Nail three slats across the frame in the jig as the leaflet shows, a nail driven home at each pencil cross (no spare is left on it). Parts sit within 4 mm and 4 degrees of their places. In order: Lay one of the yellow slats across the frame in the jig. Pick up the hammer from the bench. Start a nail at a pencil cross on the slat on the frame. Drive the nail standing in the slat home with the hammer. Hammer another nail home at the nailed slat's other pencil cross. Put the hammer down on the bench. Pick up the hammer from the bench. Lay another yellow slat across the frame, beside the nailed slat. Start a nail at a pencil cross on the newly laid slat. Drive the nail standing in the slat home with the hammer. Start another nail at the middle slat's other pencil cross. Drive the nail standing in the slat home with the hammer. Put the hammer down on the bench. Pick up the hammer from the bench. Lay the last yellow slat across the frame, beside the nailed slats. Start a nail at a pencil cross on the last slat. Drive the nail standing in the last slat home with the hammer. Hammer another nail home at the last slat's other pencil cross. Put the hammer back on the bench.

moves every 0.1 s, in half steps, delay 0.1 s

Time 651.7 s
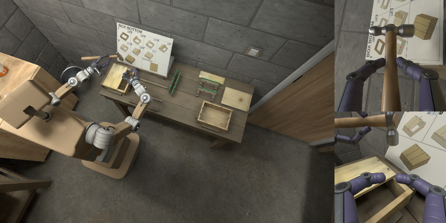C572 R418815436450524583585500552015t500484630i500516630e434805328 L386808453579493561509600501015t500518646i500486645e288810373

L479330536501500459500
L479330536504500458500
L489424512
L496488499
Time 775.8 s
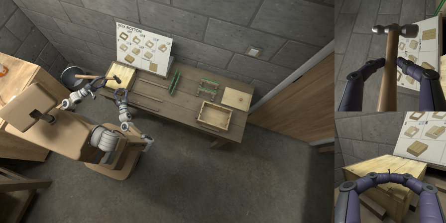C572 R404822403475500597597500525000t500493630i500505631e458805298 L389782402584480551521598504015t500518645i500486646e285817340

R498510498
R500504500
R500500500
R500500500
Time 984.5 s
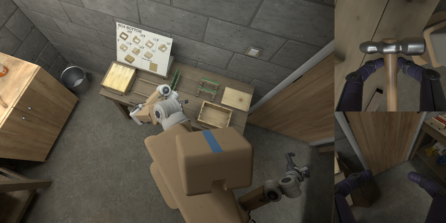C572 R664752267565557550561500421060t500461638i500538639e577756210 L512820361517599501509500400018t500519645i500484646e456746330

L498496498500536500500e485474548
L498494498500536500500e489472547
L500494498500536500500e492472545
L502494500500536500500e497472549
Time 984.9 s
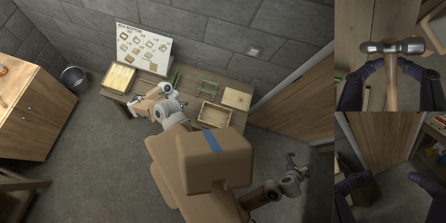C572 R664752267565557550561500421060t500461638i500538639e577756210 L512820361517599497485500401018t500519645i500484646e454742337

L503494507500536500500e502472554
L503494515500534500500e508474553
L504494517500534500500e517482543
L506494518500536500500e521488535
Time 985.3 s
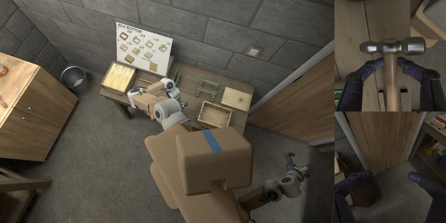C572 R664752268565557550561500421060t500461638i500538639e577756210 L512820364515599493459500409018t500519645i500484646e454736348

L506494518500536500500
L508494518500536500500
L509494516500536500500e526484537
L506494518500536500500e526478541
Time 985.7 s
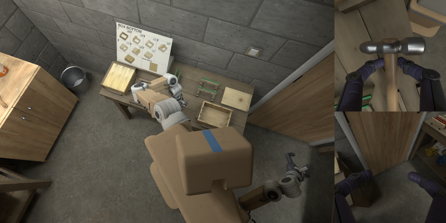C572 R664752267565557550561500421060t500461638i500538639e577756210 L514820368513598489436500423018t500519645i500484646e458734355

L506494518500536500500e527484535
L506494518500536500500e529492527
L507494516500536500500e530488529
L507494516500536500500e530486529
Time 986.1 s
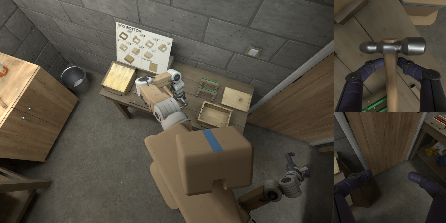C572 R664752268565557550561500421060t500461638i500538639e576756210 L516820372510598485417500444018t500519645i500484646e464731362

L506494518502536500500e531490526
L506494518502536500500e532494520
L508496520500536500500e534492520
L507496522500536500500e536490523
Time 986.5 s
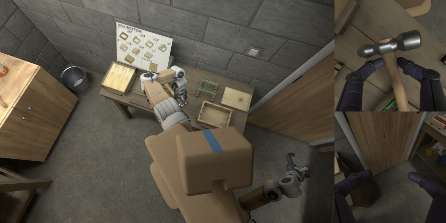C572 R664752267565557550561500421060t500461638i500538639e577756210 L517821376506598483405500468018t500519645i500484646e470728367

L510496529502538500500e541494520
L512498536502540498500i500540474
L515500542502540498500
L518502547502540498500
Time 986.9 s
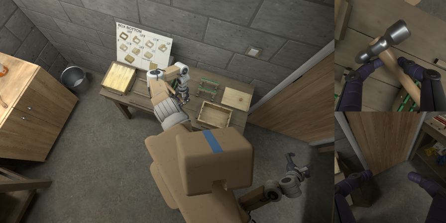C572 R664752267565557550561500421060t500461638i500538639e577756210 L519821382501598482400500493024t500521646i500481647e478727370

L520504548502542498500
L519504550502544498500
L519504552502548498500
L517504549503546497500i500552470
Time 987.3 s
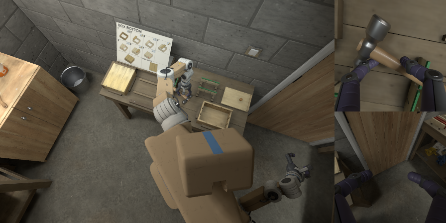C572 R664752267565557550561500421060t500461638i500538639e577756210 L523823391496598481401498515040t500526647i500470649e492727373

L514504536503536495500t500462483i500556470
hold
L506502518503532488500
hold
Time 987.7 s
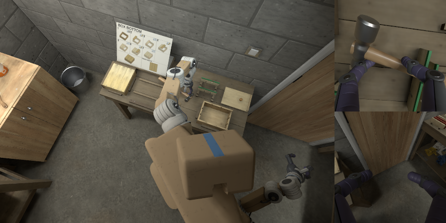C572 R664753266565557551561501421060t500461638i500538639e577756210 L524823395491598482402494519047t500528647i500465650e505726373

L503502515
hold
L504502511499530487500
L502502509499526485500
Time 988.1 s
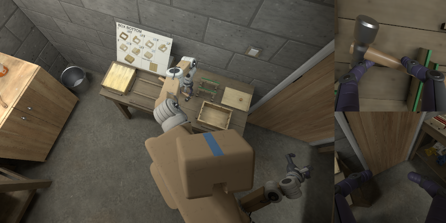C572 R664753266565557550561500421060t500461638i500538639e577756210 L524823395491598483402494518046t500527647i500464650e504726373

L503500507499526485500
L501500504499524487500
L501500504499520487500
L502498502498518489500
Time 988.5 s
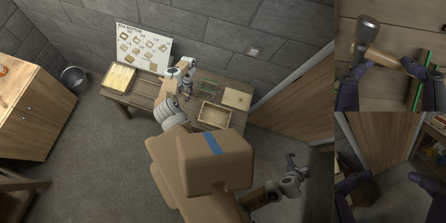C572 R664752267565557550561500421060t500461638i500538639e577756210 L524823395492598483401495516046t500527647i500465650e502726373

L502498500498514489500
L500498498500512490500
L501498496500512492500
L501496496498510491500
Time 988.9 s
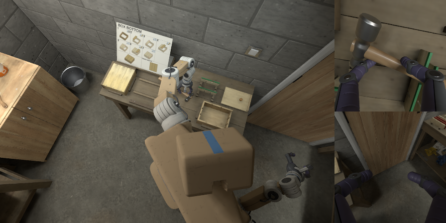C572 R664752267565557550561500421060t500461638i500538639e577756210 L524823395494598483401496513043t500526646i500466650e498726373

L503496497498506491500
L505498497499506494500
L505496497499506494500
L505496497499504494500
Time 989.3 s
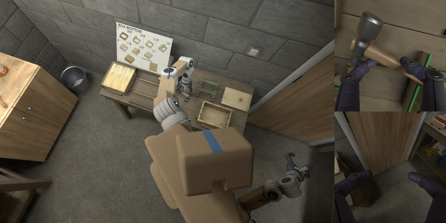C572 R664752267565557550561500421060t500461638i500538639e577756210 L524823395496598483400497508040t500526646i500469650e497727373

L505496495499502494500t500464484i500554471
L505496495499502494500
L503496497499502496500
L503496497499500496500
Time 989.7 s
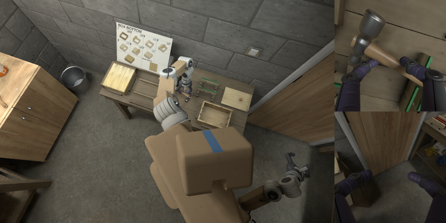C572 R664752267565557550561500421060t500461638i500538639e577756210 L524823395498598483400498503036t500525646i500472649e495727373

L503496497499500496500
L501496496501500496500i500550472
L501494496501498496500
L503494497499500496500
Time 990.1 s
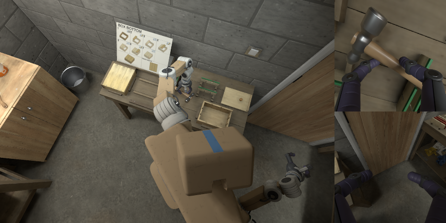C572 R664752267565557550561500421060t500461638i500538639e577756210 L524823395499599483400499497033t500524646i500474649e495727373

L501494494498502498500i500548474
L501494494
L501494496500506498500
hold
L501494496500504498500
